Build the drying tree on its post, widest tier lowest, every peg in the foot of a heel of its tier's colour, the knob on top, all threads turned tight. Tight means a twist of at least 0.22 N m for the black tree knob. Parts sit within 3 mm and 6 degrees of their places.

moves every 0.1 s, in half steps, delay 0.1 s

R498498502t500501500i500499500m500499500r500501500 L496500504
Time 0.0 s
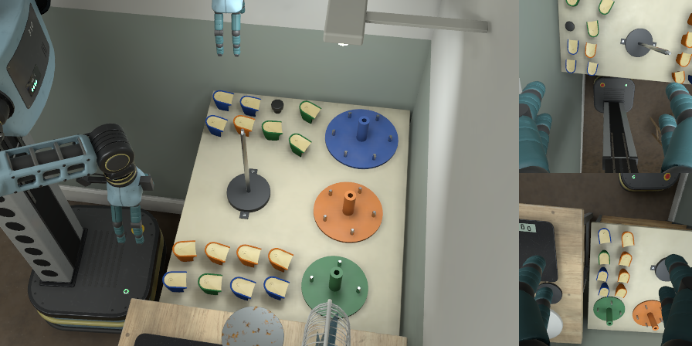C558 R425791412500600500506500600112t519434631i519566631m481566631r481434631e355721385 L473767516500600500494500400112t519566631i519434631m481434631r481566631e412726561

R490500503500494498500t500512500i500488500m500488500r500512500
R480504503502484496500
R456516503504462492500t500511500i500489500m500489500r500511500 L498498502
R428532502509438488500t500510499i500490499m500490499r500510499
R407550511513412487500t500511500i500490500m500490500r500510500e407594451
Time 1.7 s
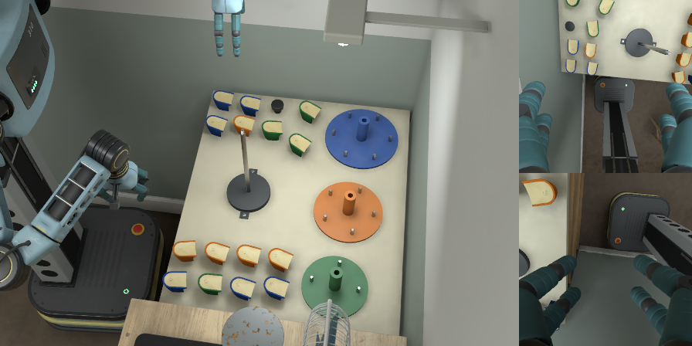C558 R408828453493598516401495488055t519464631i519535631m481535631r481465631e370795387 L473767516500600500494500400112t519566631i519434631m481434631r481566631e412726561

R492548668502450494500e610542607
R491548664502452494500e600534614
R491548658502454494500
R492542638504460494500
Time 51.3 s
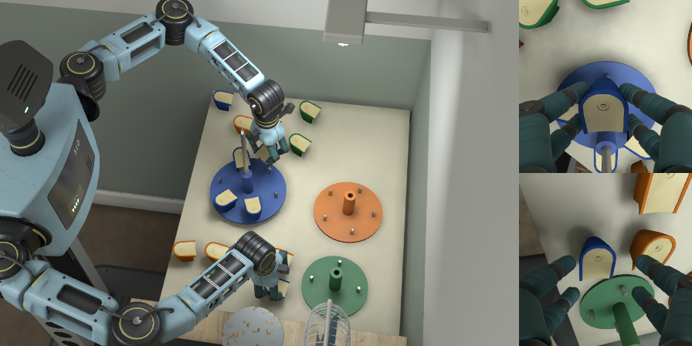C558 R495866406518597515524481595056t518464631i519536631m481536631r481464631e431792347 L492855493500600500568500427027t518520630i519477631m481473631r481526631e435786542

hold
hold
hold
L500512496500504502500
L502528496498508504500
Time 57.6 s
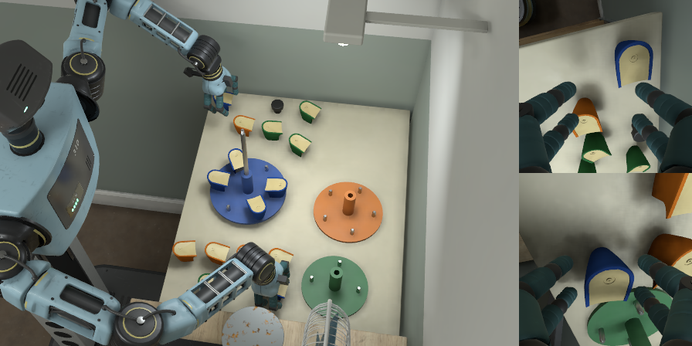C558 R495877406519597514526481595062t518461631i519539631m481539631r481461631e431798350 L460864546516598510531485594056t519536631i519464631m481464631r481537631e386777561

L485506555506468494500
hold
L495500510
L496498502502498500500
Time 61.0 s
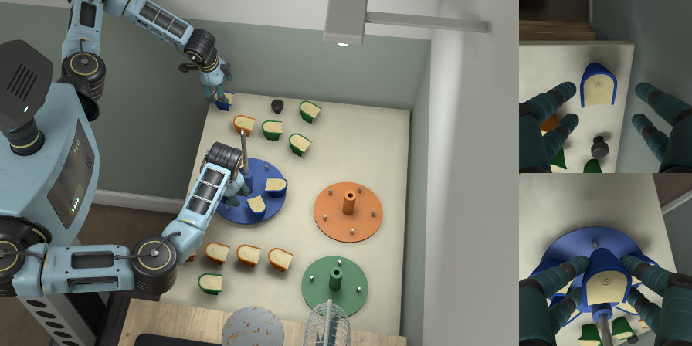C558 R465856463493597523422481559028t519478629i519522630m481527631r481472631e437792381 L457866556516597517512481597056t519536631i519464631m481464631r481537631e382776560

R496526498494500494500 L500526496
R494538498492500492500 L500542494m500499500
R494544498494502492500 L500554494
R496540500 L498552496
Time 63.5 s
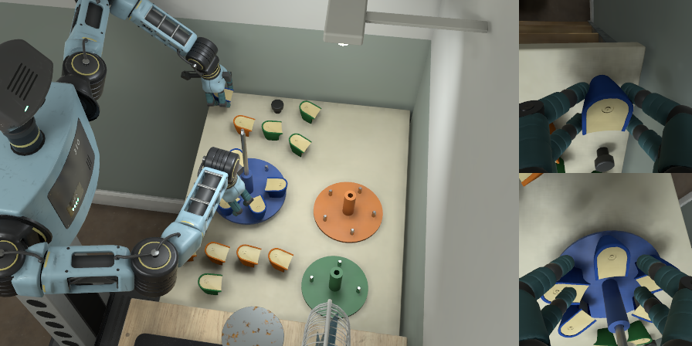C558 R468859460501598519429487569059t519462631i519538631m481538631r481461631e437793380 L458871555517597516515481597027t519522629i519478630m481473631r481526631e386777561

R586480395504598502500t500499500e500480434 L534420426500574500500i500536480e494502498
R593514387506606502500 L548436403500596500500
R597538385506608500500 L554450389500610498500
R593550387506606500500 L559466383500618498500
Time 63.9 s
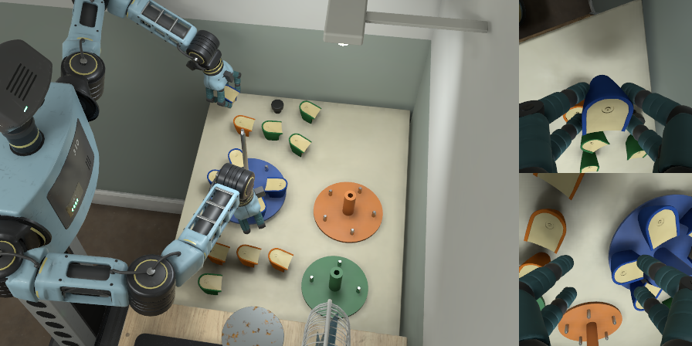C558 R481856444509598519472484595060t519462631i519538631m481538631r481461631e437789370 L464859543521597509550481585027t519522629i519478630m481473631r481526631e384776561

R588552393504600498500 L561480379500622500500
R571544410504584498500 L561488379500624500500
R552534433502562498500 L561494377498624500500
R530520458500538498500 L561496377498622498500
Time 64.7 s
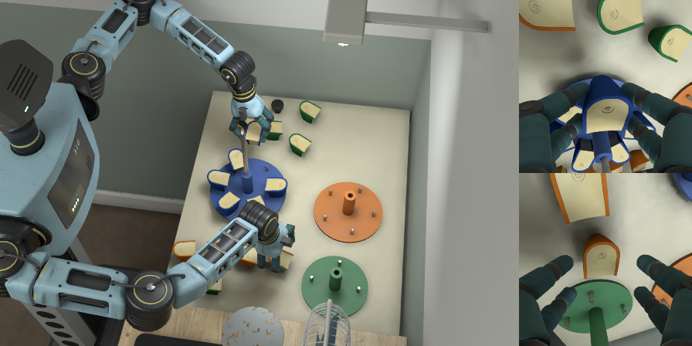C558 R498866425520597512534482592060t519462631i519538631m481538631r481461631e436793364 L484856506514597482595482475027t519522629i519478630m481473631r481526631e411783557

L534496430500570498500e570510462
L519496457500542498500
L507496478500522498500
Lt500480493i500533483m500541479r500461480
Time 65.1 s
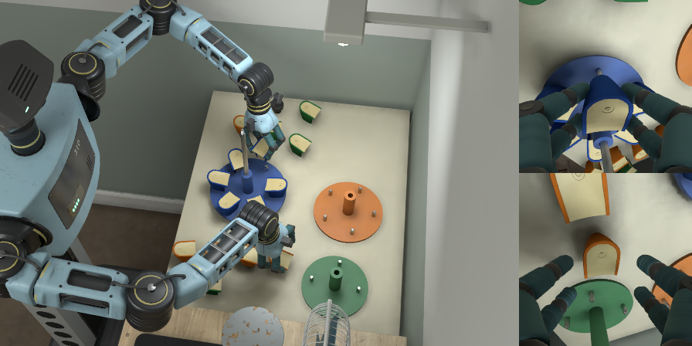C558 R498866424520597512534482592060t519462631i519538631m481538631r481461631e436793364 L489856495506597478579481442027t519522629i519478630m481473631r481526631e423785551

L498498498t500486495i500525489m500533485r500469486
Lt499487496m500532486r500469487
Li500524490
L498500498
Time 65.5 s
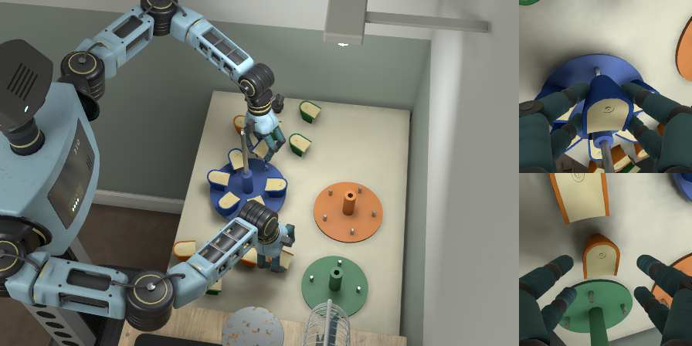C558 R498866425520597512534482592060t519462631i519538631m481538631r481461631e436793364 L489856495506597477578481440028t519522629i519478630m481473631r481526631e424785550

L498514496502498500500
L500528496504496502500
L500542494504496504500
L500548494504496504500
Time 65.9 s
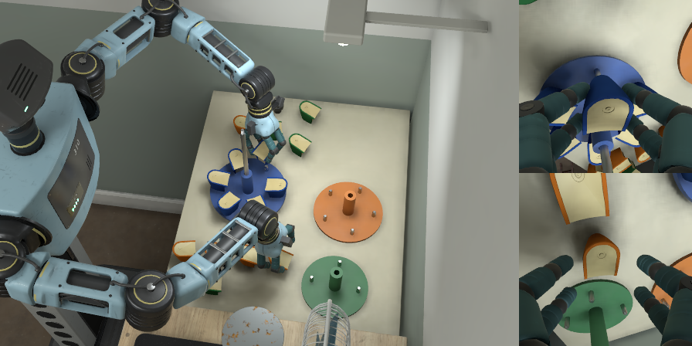C558 R498866425520597512534482592060t519462631i519538631m481538631r481461631e436793364 L490859495506597478579482441028t518523629i519478630m481473631r481526631e425786550

L500544496
L498536496t500484494i500526488m500534484r500467485
L498532500t500481493i500530486m500538481r500463482
L496532498
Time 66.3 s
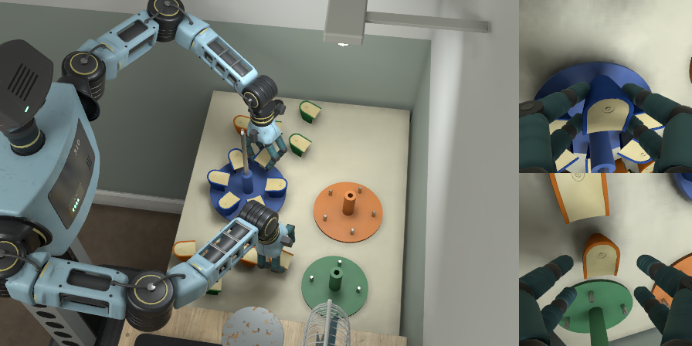C558 R498866425520597512534482592060t519462631i519538631m481538631r481461631e436793364 L490866494504598480580484442028t518523629i519478630m481473631r481526631e428789548

L498534498
L498534498
L498524500
hold
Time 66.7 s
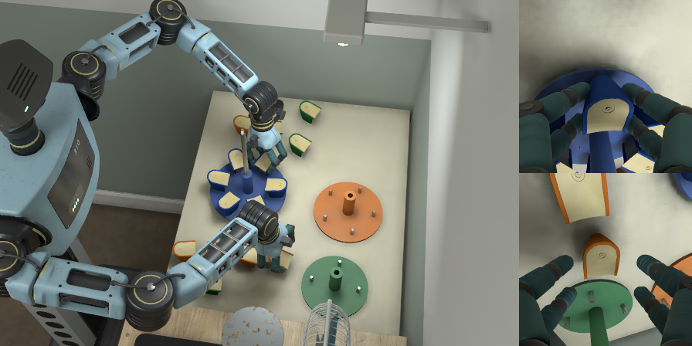C558 R498866425520597512534482592060t519462631i519538631m481538631r481461631e436793364 L490871494504598480580484442028t518522629i519479630m481473631r481526631e428790547

hold
hold
Lt500486495i500523490m500530487r500471488
L498498498t500495499i500508498m500511498r500490498
Lt500501500i500499500m500499500r500501500
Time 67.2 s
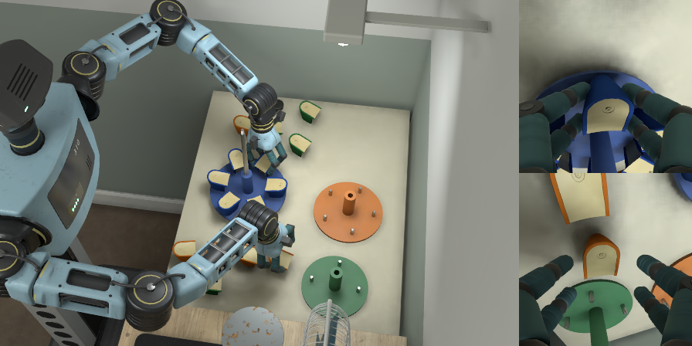C558 R498866425520597512534482592060t519462631i519538631m481538631r481461631e436793364 L490872494505598480580484442028t518523629i519479630m481473631r481526631e428791547

L498494498t500503500i500497500m500497500r500503500
L498482498t500505500i500496500m500495500r500505500
L498462498t500514501i500485501m500488500r500512500
L498428498t500513501r500510500
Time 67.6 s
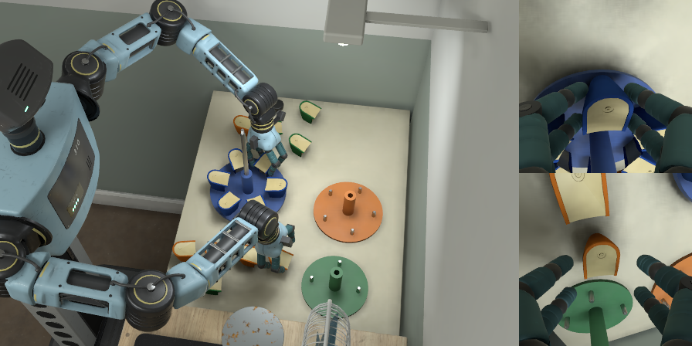C558 R498866425520597512534482592060t519462631i519538631m481538631r481461631e436793364 L490872494505598480580484442034t518526630i519475630m481469631r481530631e428790547

L500402498500498502500t500509501m500494500r500507500
L513394491496486506500i500495500m500499500r500502500
L531408482489470511500
L560444469479444517500e538492472
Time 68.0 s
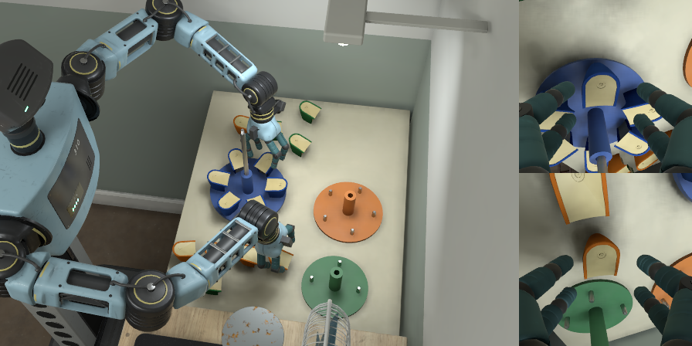C558 R498866425520597512534482592060t519462631i519538631m481538631r481461631e436793364 L490859494504598479581484443060t518538631i519462631m481461631r481538631e427787548

L587480459469420522500
L605510448461402524500
L615526445453392519500
L618534441449388511500
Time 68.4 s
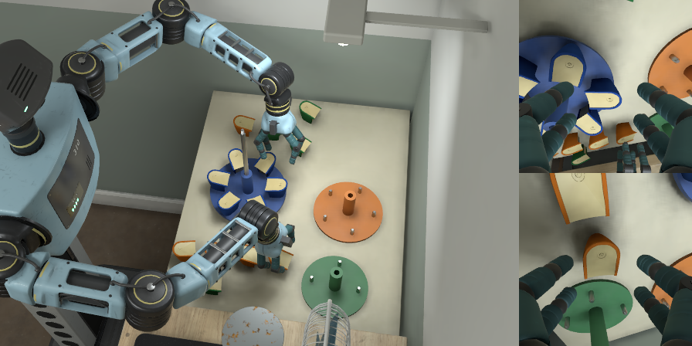C558 R498866425520597512534482592060t519462631i519538631m481538631r481461631e436793364 L502853489504594467597488477060t518538631i519462631m481461631r481538631e434787543

L618536441448386503500
L616536443448390493500
L607536446451396487500
L589530455461414484500
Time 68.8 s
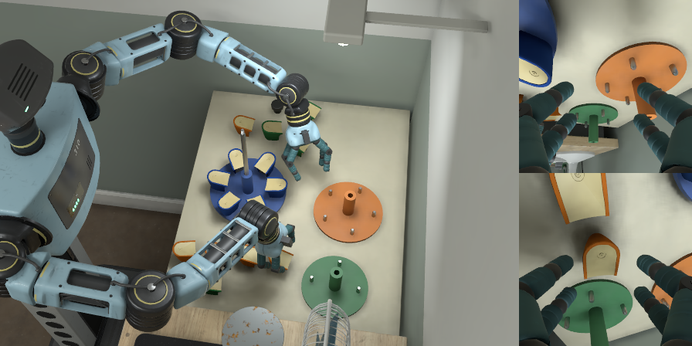C558 R498866425520597512534482592060t519462631i519538631m481538631r481461631e436793364 L521858479524584451593496537060t518538631i519462631m481461631r481538631e439793536

L564522466471436484500
L537512476483460489500
hold
hold
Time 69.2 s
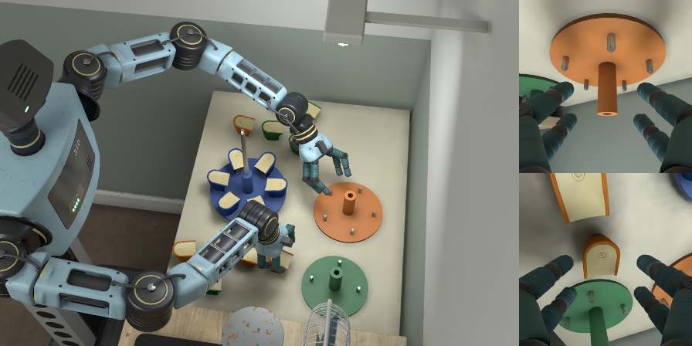C558 R498866425520597512534482592060t519462631i519538631m481538631r481461631e436793364 L534862473549572451571500571060t518538631i519462631m481461631r481538631e441797532

hold
hold
hold
hold
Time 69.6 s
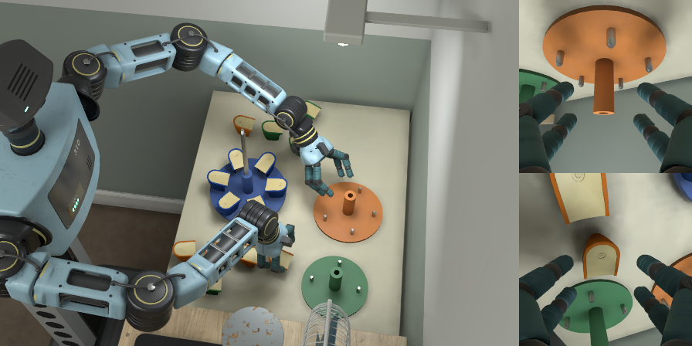C558 R498866425520597512534482592060t519462631i519538631m481538631r481461631e436793364 L535863473552571452568500573060t518538631i519462631m481461631r481538631e441797532

hold
hold
hold
L496498498
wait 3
L498498496t500497500i500504500m500504500r500496500
L500500494t500491499i500514498m500514498r500486498
L505508486t500496500i500506500m500506500r500494500
L511516481t500501500i500499500m500499500r500501500
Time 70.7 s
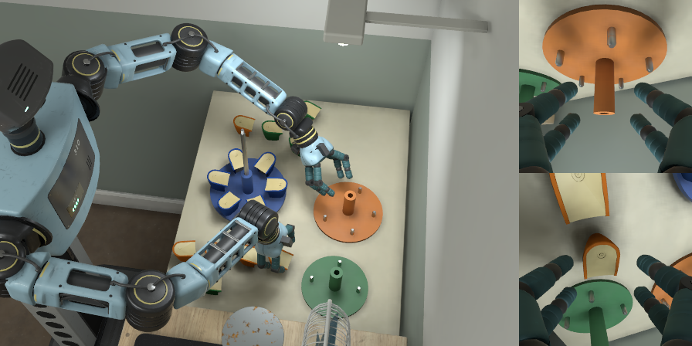C558 R498866425520597512534482592060t519462631i519538631m481538631r481461631e436793364 L535863472552571452568500573049t518533630i519468631m481468631r481532631e441798531

L520528473500500498500
L528538470
L526540469
L522534473
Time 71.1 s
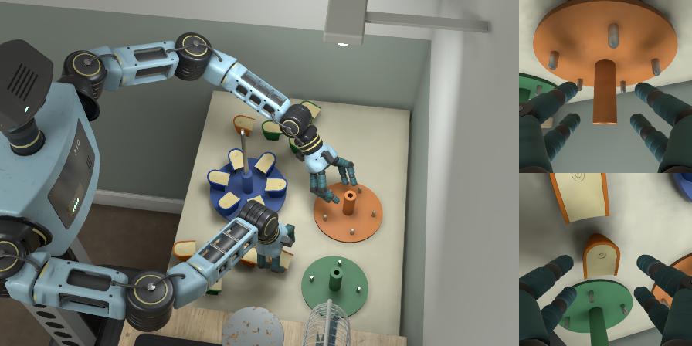C558 R498866425520597512534482592060t519462631i519538631m481538631r481461631e436793364 L538868469552571452568500573055t518536631i519465631m481465631r481535631e444800526

Li500499500
hold
hold
hold
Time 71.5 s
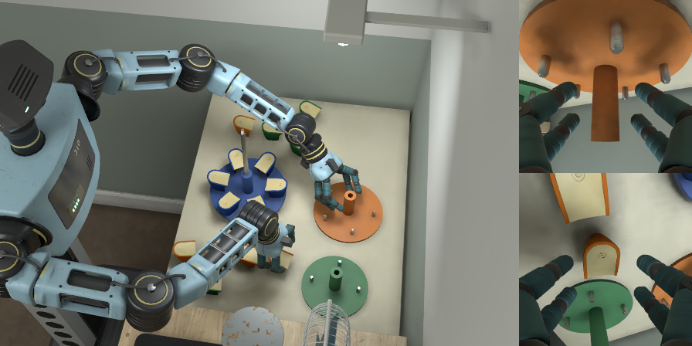C558 R498866425520597512534482592060t519462631i519538631m481538631r481461631e436793364 L541871466552571452568500573055t518536631i519464631m481464631r481535631e446804520

hold
Lm500513500r500488500
Lm500514499r500485499
Lm500517497r500483497
Lm500517496r500483496
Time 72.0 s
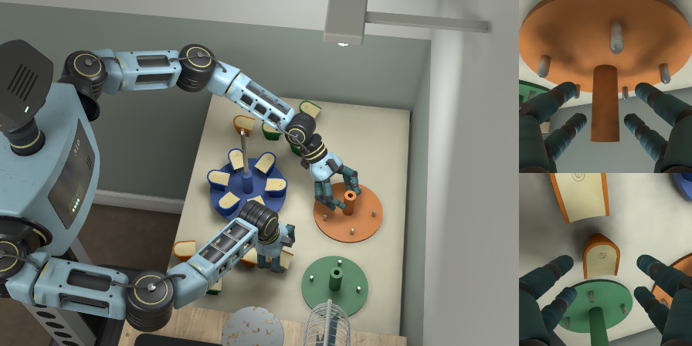C558 R498866425520597512534482592060t519462631i519538631m481538631r481461631e436793364 L541871466552571452568500573055t518536631i519464631m481474631r481525631e446804520

Lm500516495r500484495
Lm500516494r500484494
Lm500516494r500484494
hold
hold
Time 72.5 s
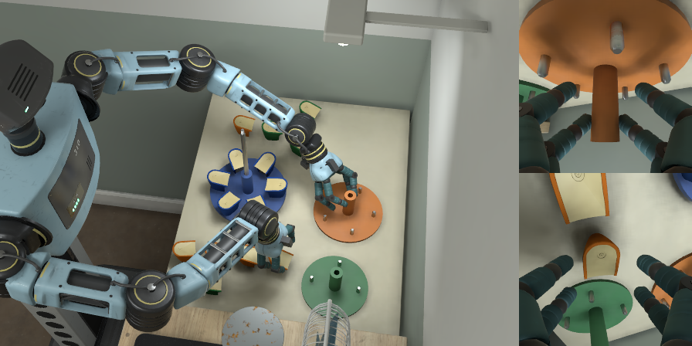C558 R498866425520597512534482592060t519462631i519538631m481538631r481461631e436793364 L541871466552571452568500573055t518536631i519464631m481480630r481519629e446804520

L496496498
L496492498
L496488498
L496482498
L496478498
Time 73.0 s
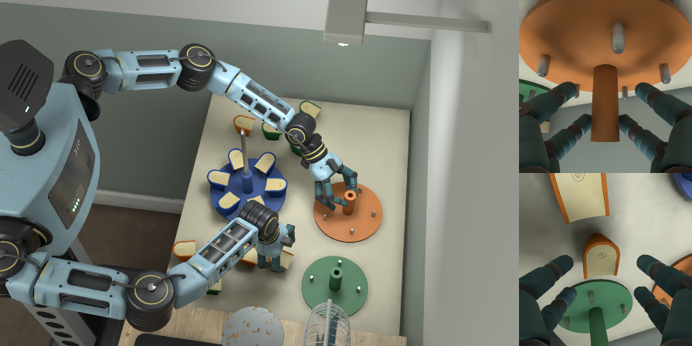C558 R498866425520597512534482592060t519462631i519538631m481538631r481461631e436793364 L541870466552571452568500573055t518536631i519464631m481480630r481519629e446803520

L496476500
L496480500
hold
hold
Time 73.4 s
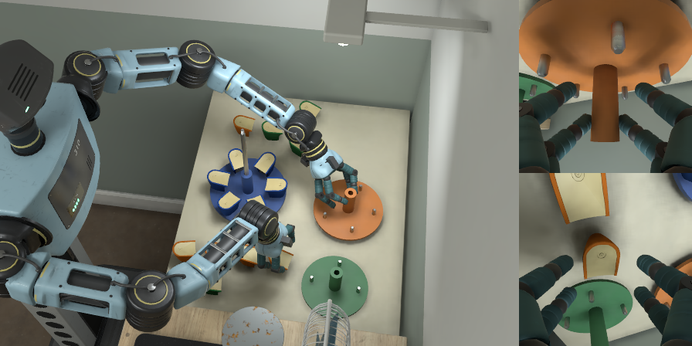C558 R498866425520597512534482592060t519462631i519538631m481538631r481461631e436793364 L541868466552571452568500573055t518536631i519464631m481480630r481519629e446802521

hold
hold
L490480499500504500500
L480458503500510500500
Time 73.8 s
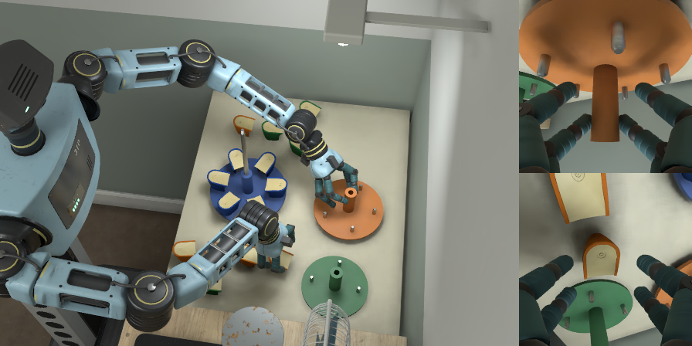C558 R498866425520597512534482592060t519462631i519538631m481538631r481461631e436793364 L541867466552571452568500573055t518536631i519464631m481480630r481519629e446802522

L465420508500518500500
L449386513500526500500e480448563
L439358517500532500500
L431344518498536500500
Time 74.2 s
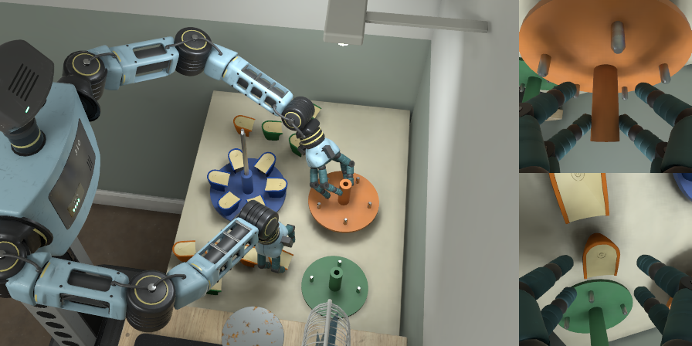C558 R498866425520597512534482592060t519462631i519538631m481538631r481461631e436793364 L536856467547571448575499567056t518536631i519464631m481480630r481519629e444797528

L427336518498538500500
L427332518498538500500
L427330518500538500500
L427330518500538500500
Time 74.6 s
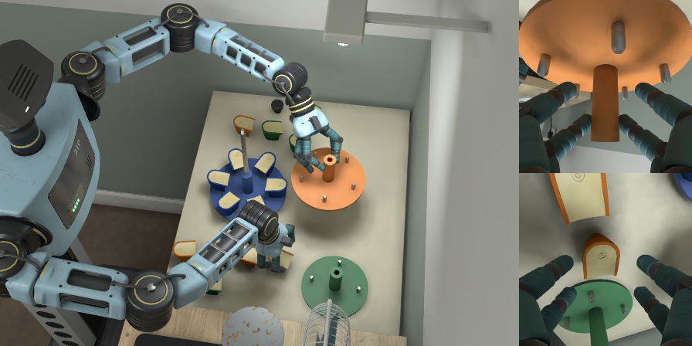C558 R498866425520597512534482592060t519462631i519538631m481538631r481461631e436793364 L526832470537570439586499552056t518536631i519464631m481480630r481519629e438788539

L427332520500540500500
L427334520498540500500
L423342520498542500500
L415358521498546500500
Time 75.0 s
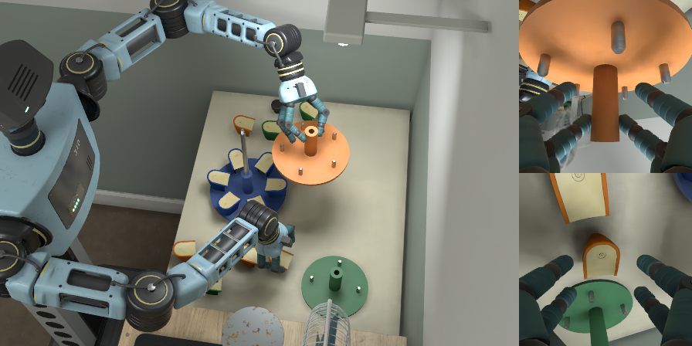C558 R498866425520597512534482592060t519462631i519538631m481538631r481461631e436793364 L515806473525570433594499534056t518536631i519464631m481480630r481519629e434781544

L398398526498556500500
L380440533498566500500
L364484536500574502500e467496524
L360510538500576502500
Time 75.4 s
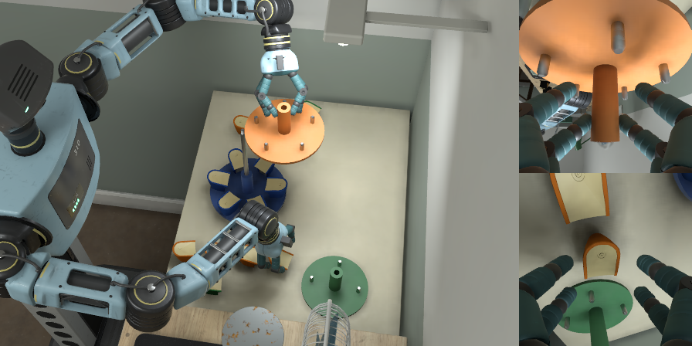C558 R498866425520597512534482592060t519462631i519538631m481538631r481461631e436793364 L499792478505570429600499506056t518536631i519464631m481480630r481519629e431777546

L378520533498566502500
L406518525498552502500
L441512513498532502500
L468506504500518502500
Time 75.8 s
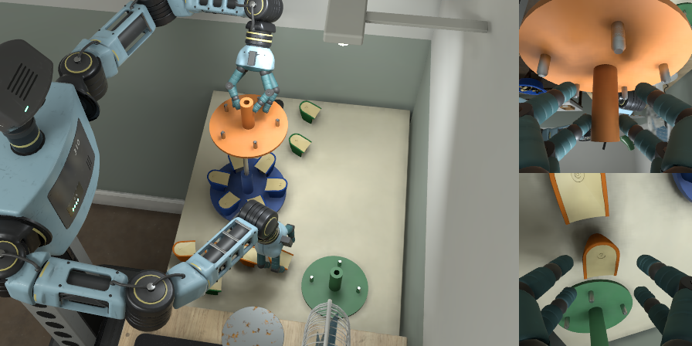C558 R498866425520597512534482592060t519462631i519538631m481538631r481461631e436793364 L481794483481570431596499473056t518536631i519464631m481480630r481519629e424778551

hold
hold
hold
hold
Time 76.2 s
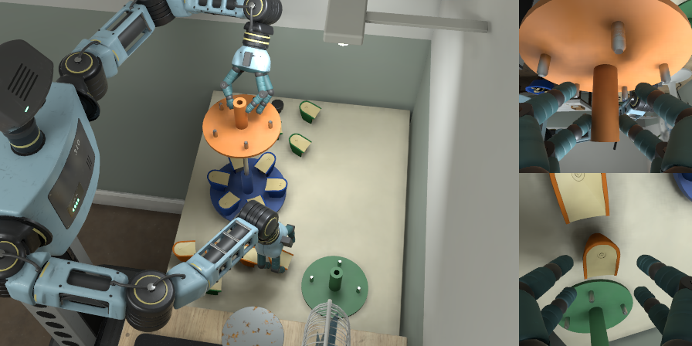C558 R498866425520597512534482592060t519462631i519538631m481538631r481461631e436793364 L479795483477570432595500468056t518536631i519464631m481480630r481519629e424778551

R498510500502500500500 L496500500
R498526500 L498504498
R496544500 L498514498
R496554500 L498524498
R496552498 L496540498
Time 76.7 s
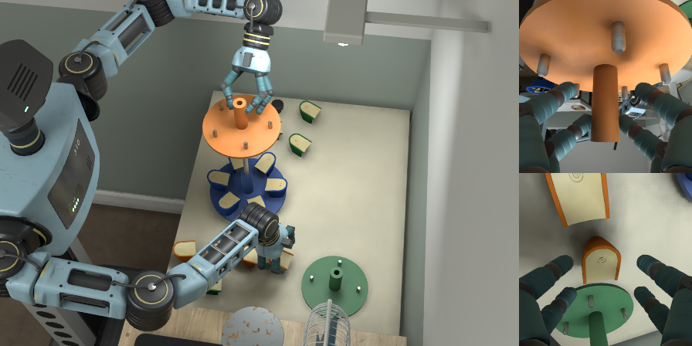C558 R498869425520597513534481592060t519462631i519538631m481538631r481461631e436795365 L479796483477570432595500468056t518536631i519464631m481480630r481519629e424778551

R498542498 L496558498
L496584498
R498512500 L496608498
L496628500
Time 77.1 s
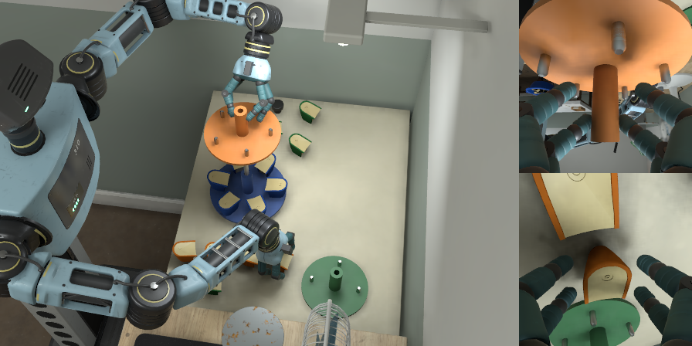C558 R498876425519597513534481592060t519462631i519538631m481538631r481461631e435799367 L479804483477570432595500468056t518536631i519464631m481480630r481519629e422780552

L496636500
L496640500
R496498498 L496638500500498498500
L496626500
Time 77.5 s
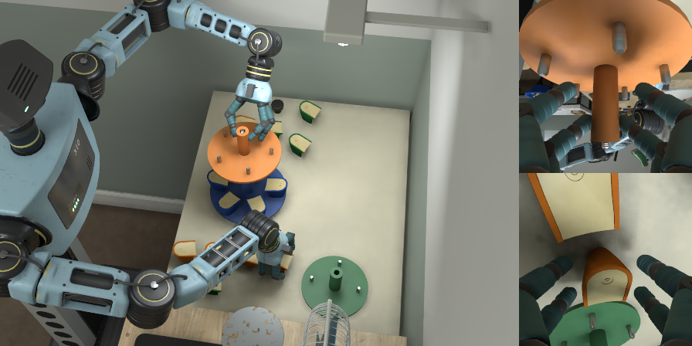C558 R498877425520597513534481592060t519462631i519538631m481538631r481461631e435799367 L479825483477569432595500468056t518536631i519464631m481480630r481519629e421784552

L496608500
L496576500
L496546500
L498522500
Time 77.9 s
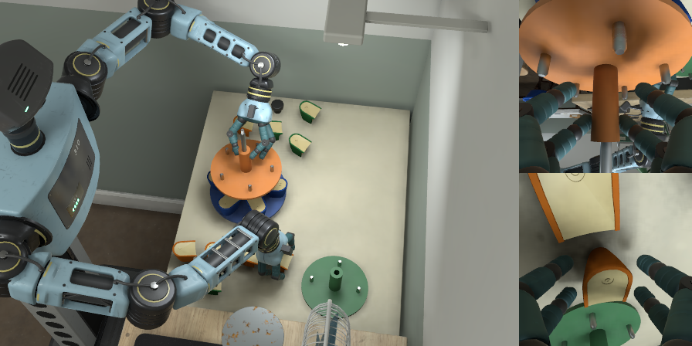C558 R498877425520597513534481592060t519462631i519538631m481538631r481461631e435799367 L479843483477569431595500468056t518536631i519464631m481481630r481519629e422789551

hold
hold
hold
Rt500506500i500494500m500494500r500506500 Lm500512496r500488496
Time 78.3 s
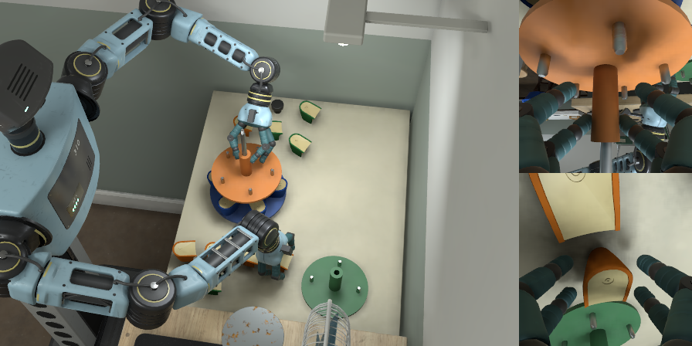C558 R498877425520597513534481592060t519462631i519538631m481538631r481461631e435799367 L479846483478569432595499469056t518536631i519464631m481481630r481519629e422789551

R498498498t500512500i500488500m500488500r500512500 Lm500504499r500496499
R498496498t500512500i500488500m500488500r500512500 Lt500501500i500499500m500499500r500501500
Rt500512500i500488500m500488500r500512500 L498496502t500504500i500496500m500497500r500503500
Rt500501500i500499500m500499500r500502500 L500488508t500502500i500498500m500496500r500503500
